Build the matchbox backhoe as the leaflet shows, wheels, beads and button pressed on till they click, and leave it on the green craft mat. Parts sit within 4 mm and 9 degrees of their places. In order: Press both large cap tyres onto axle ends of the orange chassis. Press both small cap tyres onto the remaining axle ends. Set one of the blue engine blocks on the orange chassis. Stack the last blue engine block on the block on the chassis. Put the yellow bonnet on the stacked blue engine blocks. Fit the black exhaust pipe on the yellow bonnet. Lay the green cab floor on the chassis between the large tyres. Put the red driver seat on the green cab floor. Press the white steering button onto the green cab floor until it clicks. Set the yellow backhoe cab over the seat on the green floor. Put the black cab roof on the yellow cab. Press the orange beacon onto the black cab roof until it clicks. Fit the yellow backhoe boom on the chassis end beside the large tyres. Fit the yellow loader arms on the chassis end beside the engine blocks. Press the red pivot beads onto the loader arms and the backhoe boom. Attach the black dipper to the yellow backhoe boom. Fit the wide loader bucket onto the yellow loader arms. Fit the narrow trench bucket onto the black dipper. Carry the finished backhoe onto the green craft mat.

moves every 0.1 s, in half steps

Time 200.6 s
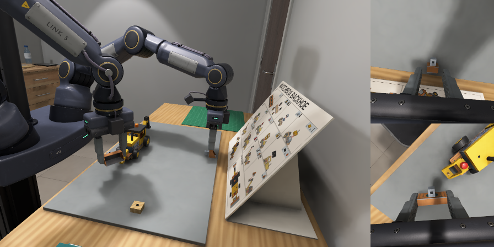C521 R455583378500600502581499559051e400473353 L526587413500600500513500599037e460510451

R500500530502590501500
R498498529502588501500
R499498527501582503500
R498500523501572503500
R499506516502552501500
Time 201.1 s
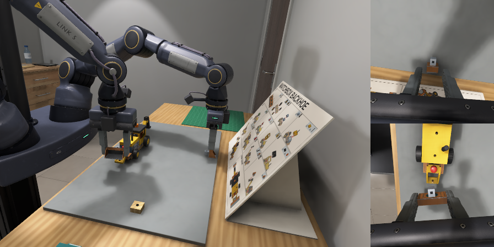C521 R455584385500600503599500489050e402471361 L527587413500600500514500599037e460510451

R499512510500532500500
R498516506500514500500e516508501
R499514504500504500500
R497508501
hold
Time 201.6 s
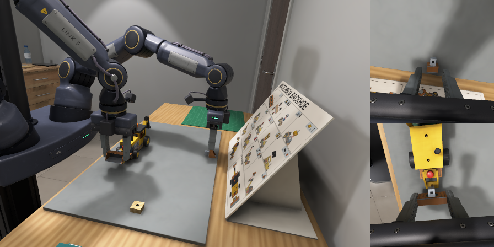C521 R456587386501600503598500479050e405472362 L527587413500600500514500599037e460510451

R498500499
hold
hold
R499498502
hold
R499498502
R499498502
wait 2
R499500502
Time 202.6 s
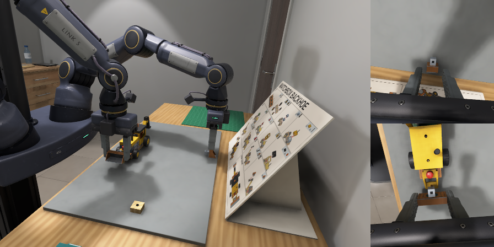C521 R456587386501600503598500479050e405472362 L527587413500600500514500599037e460509451

R499502502
R499504502 L499498502
R497506501502500501500
R497508501
R497506501
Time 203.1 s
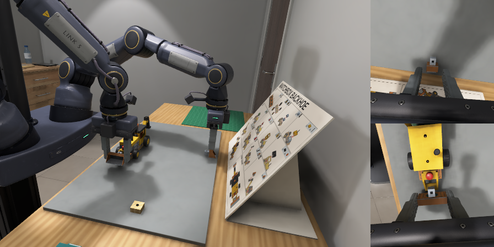C521 R456589387500600504598501479050e406473362 L527587413500600500514500599037e460510451

R499506502
R499508502
R500506500
R498504499
hold
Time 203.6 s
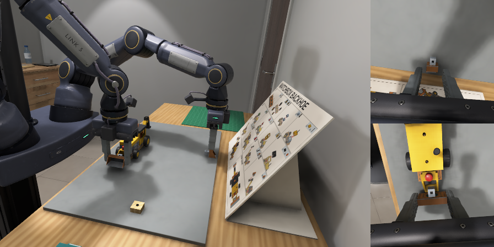C521 R456591387500600504598500479050e408474362 L527587413500600500514500599037e460510451

hold
hold
L497502501
L497508501
L497518501
L499526502
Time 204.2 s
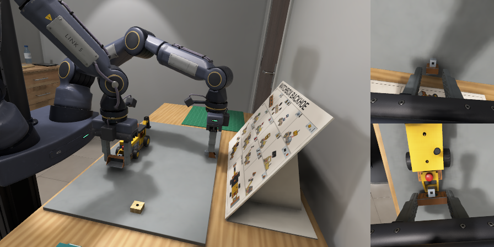C521 R456591386500600504598500479050e408474362 L527590413500600500514500599037e460510451

L499530502
L497528501
L497520501
L497510501
L498504499
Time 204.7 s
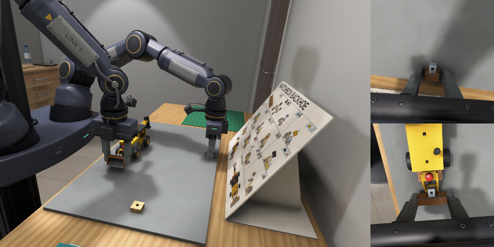C521 R456591387500600504598500479050e408474362 L527596414500600500514500599037e461513451

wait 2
L497498501500500500497
L499498502500500500496
hold
L497498501
L497498501500500500497
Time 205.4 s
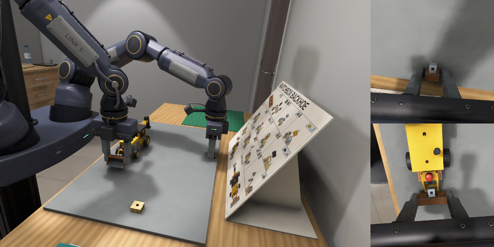C521 R456591387500600504598500479050e408474362 L527596414500600500514500599033e462513451

hold
L497498501500500500497
hold
L497498501498500499497
hold
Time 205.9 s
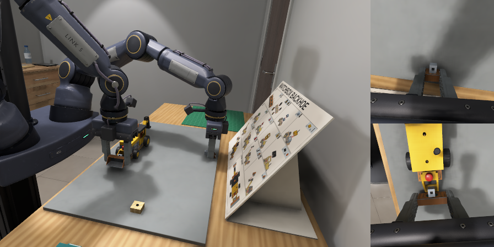C521 R456591386500600504598500479050e408474362 L527596414500600500514500599024e461513451

L497498501500500500497
hold
hold
hold
L499496502
L499494502500500500496
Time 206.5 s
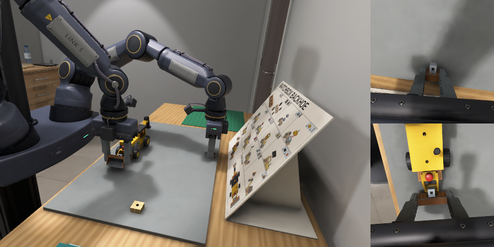C521 R456591387500600504598500479050e408474362 L527595414500600500514500599022e461513451

L497492501500500500509
hold
L498496499500500500497
L498498499500500500496
L497498501500500500509
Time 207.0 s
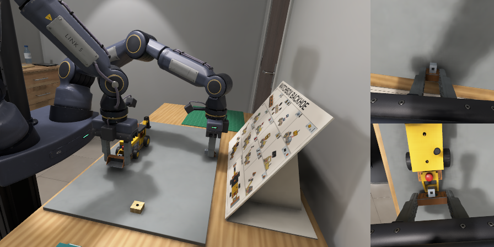C521 R456591387500600504598500479050e408474362 L527595413500600500514500599022e461513451

hold
L499498502500500500509
L499500502500500500497
L497500501500500500509
hold
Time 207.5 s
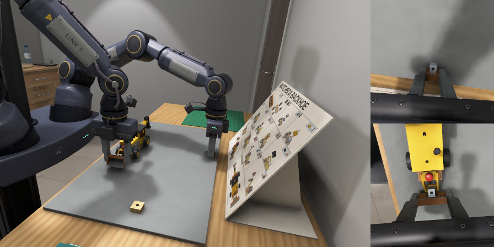C521 R456591387500600504598500479050e408474362 L527595414500600500514500599023e461513451

L498498499498500499509
hold
hold
R497502501 L497488501
R497504501 L497476501
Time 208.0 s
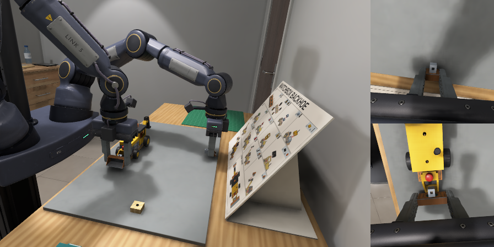C521 R456591387500600504598501479050e408474362 L527593413500600499514501599023e461512451

R497506501 L497464503
R499506502500500500512 L497454503500496500500
L494436504500492500500
L489418507500486500500
L481406512500478500500
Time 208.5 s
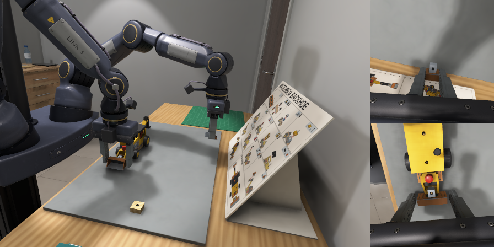C521 R456592387500600504598501479062e409474363 L526579414500600499508501600023e458505453

L469404521499472502500
L447428537497460501500
R497496501 L425452552497448503500
R497486501 L408480563497440503500
R498474499 L397492572497432503500
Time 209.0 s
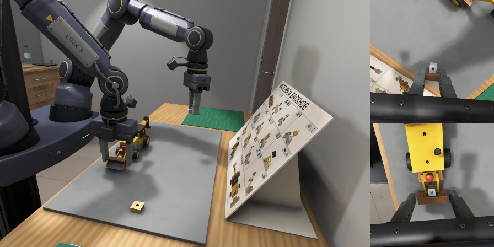C521 R456590387500600504598501479062e408474362 L507563427500600496460503591023e444483464

R499458497 L391498574496430505500
R500444489 L391500574495430507500
R499430468 L391500574495430507500
R499422449 L397502570497434508500
R499432449 L412504558497444508500
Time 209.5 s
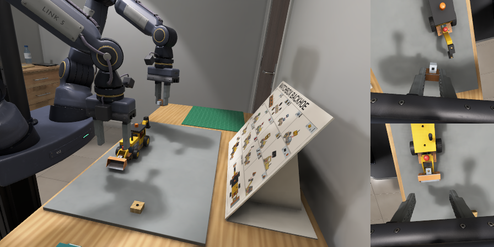C521 R456573379501600504598500479062e396469358 L479563447499600491413503549023e421467482

R498456463 L434512545498456506500
R498478480 L455540533498462506500
L469564521499466504500
L483562511501478503500
L492546504499490502500
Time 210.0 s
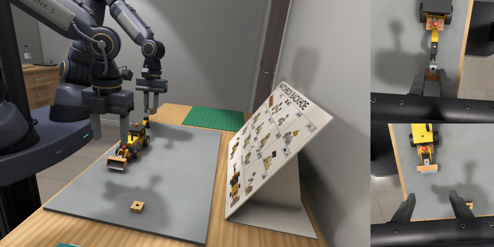C521 R456569375500600504598501479062e391468357 L470575453498599490402500522023e417465485

L497538501500496500500
L497534501
L497524501
L499516502
hold
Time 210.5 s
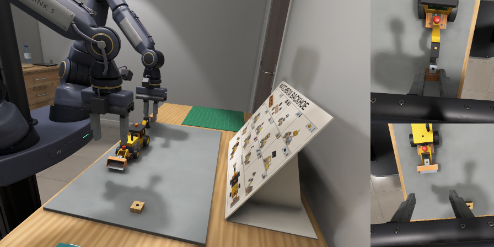C521 R456569375500600504598501479062e391468357 L470583453498599490402500521023e422467482

L498502499
hold
hold
hold
hold
R498498499
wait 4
L498502499
L498504499
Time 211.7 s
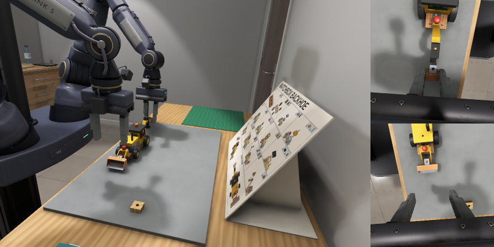C521 R456569375500600504598501479062e391468357 L470583453498599490402500521023e422467481

L498506499
L498506499
L497506501
L497506501
L498508499
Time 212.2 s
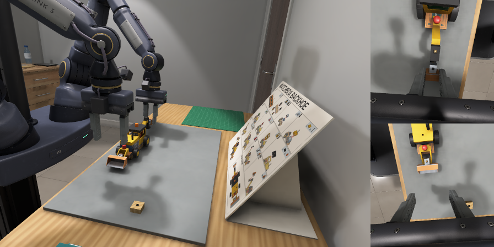C521 R456569375500600504598501479062e391468357 L470585453498599490402500521023e423468480

L498506499500498500500
L498504499
hold
hold
hold
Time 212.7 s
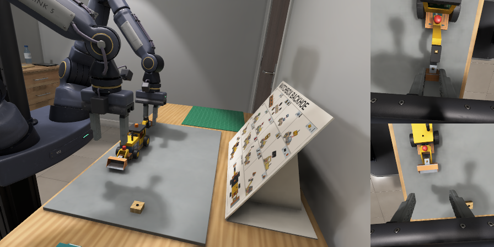C521 R456569375500600504598501479062e391468357 L470586453498599490402500520023e424468480

hold
hold
hold
hold
hold
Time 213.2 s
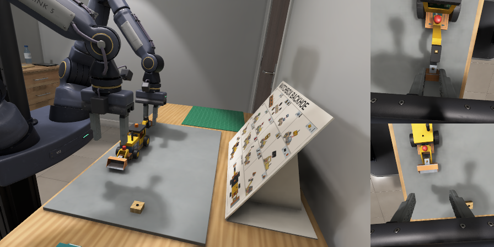C521 R456569375500600504598501479062e391468357 L470586453498599490402500520023e424468480

hold
R506500487 L497502501
R519500471 L497506501
R535500442 L498508499500502500500
R551498420 L500506500500502500511
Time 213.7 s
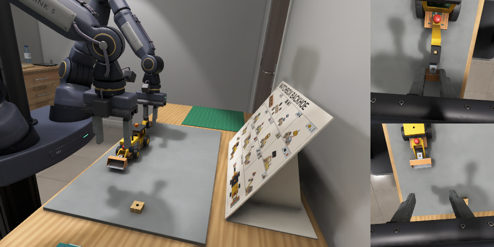C521 R460569368500600504598501479062e394470356 L470587453498599490402500521023e425469479

R556498412 L500502500
R556500412
R539500435
R522498461
R510498484
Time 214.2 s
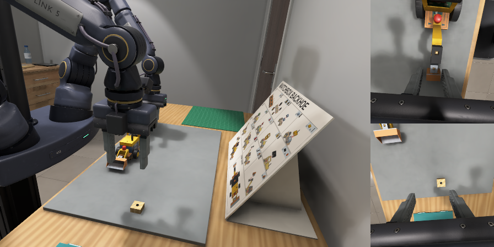C521 R473569349500600504598501479062e403475351 L470588452498599490402500521034e425469479

R503498497
L498490499
R497498501 L498480499
L499466502
L497456501
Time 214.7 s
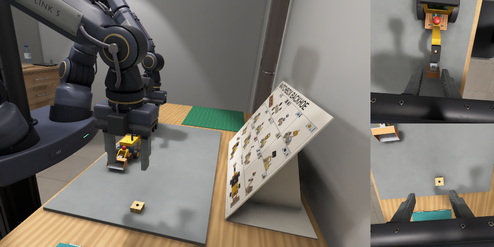C521 R473569348500600504598501479062e403475351 L470585452498599490402500521034e423467481

L497456497
L496460492500500500540
L495460479503500499540
L491462465504500499540
L486474444504500499540
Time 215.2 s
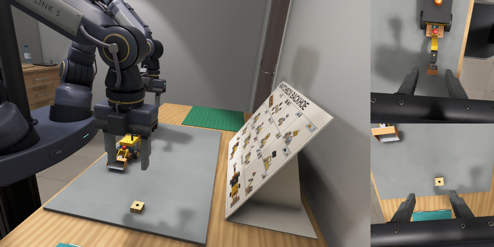C521 R473569348500600504598501479062e403475351 L469572448498600491402500521055e416465483

L483488428507500498531
L482498419510500497500
L481498415510500497500
L484498435507500498500
L489500460504500499500
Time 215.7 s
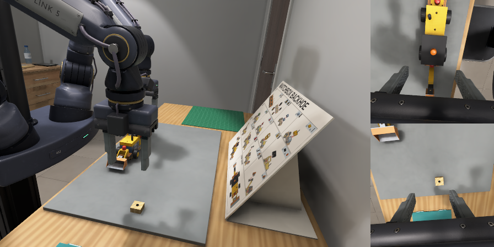C521 R473569348500600504598501479062e403475351 L465571427500600499402500521086e415466468

L493500483
hold
L499498502
hold
L499500502
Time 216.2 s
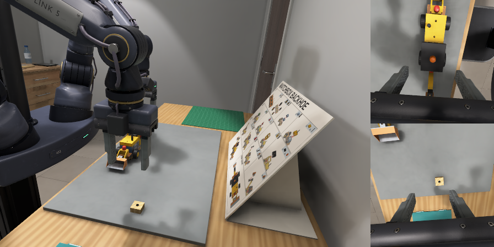C521 R473569348500600504598501479062e403475351 L464571425500600500402500521086e415466466

L499506502
L497516501
L497530501
L498544499
L498552499
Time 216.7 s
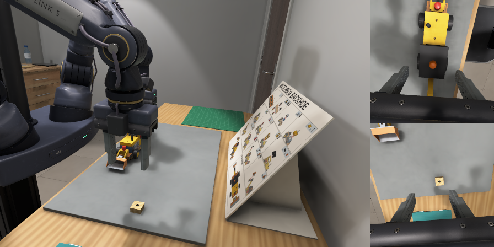C521 R473569348500600504598501479062e403475351 L464579425500600500402500521086e418468463

L498556499
L500552500
L498548499500498500500
L498534499
L497520501
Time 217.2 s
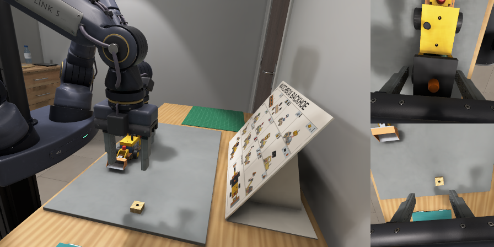C521 R473569348500600504598501479062e403475351 L464592424500600500402500520086e424472456

L497508501
hold
hold
L499498502500500500476
hold
hold
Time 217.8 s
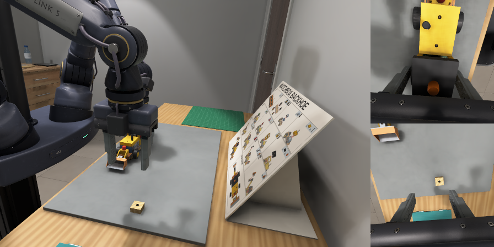C521 R473569348500600504598501479062e403475351 L464592424500600500402500520072e425473455

hold
hold
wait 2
L499500502498500499505
hold
hold
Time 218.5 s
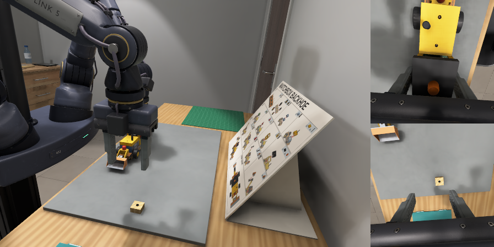C521 R473569348500600504598501479062e403475351 L464592424500600500402500520067e425473455

hold
hold
hold
hold
hold
hold
hold
hold
hold
hold
hold
hold
hold
hold
hold
hold
hold
L498500499
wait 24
L499496502
L499490502
L497482501
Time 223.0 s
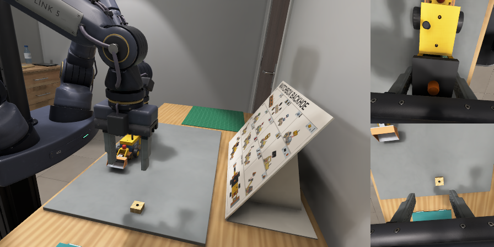C521 R473569348500600504598501479062e403475351 L464591424500600500402500520067e424472456

L497474501
L499468502
L499464502
L499464502
L499468502
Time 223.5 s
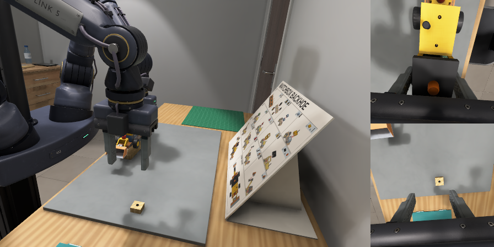C521 R473569348500600504598501479062e403475351 L464582424500600500402500520067e420469460

L501476504
L504486508
L507492515500498500500
L514496526500496500500
L521498537500496500500
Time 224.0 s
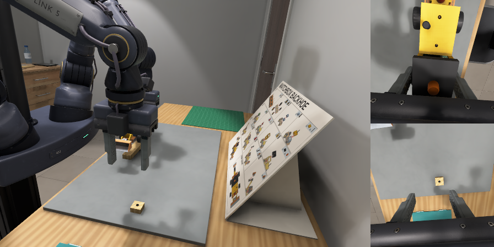C521 R473569348500600504598501479062e403475351 L466580427500600500402500518067e420468463

L527500545500494500500
L534500554500492500500
L538498560501492498500
L541498565501492498500
L543498570500490500500
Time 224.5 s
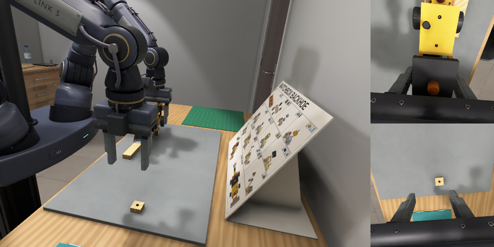C521 R473569348500600504598501479062e403475351 L477580444500600500401500511067e423469469

L541498570500490500500
L543498570500490500500
L543498570500492500500
L542500568500492500500
L542500568500490500500
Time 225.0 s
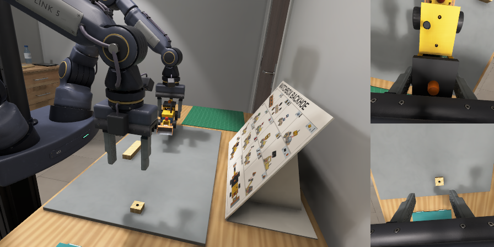C521 R473569348500600504598501479062e403475351 L489580463500600500400500502067e429471476

L542498568500490500500
L545498571501490498500
L543498570501490498500
L542498568500492500500
L544498568500492500500
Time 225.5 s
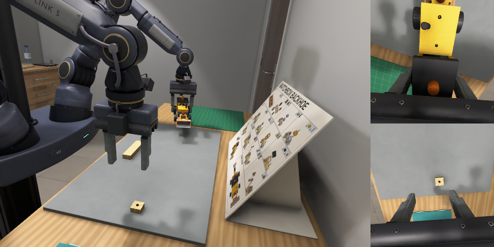C521 R473569348500600504598501479062e403475351 L502580482500600500400500493067e437475481

L544500568500490500500
L544498568501490498500
L542498568501490498500
L542498568500490500500
L542498568500492500500
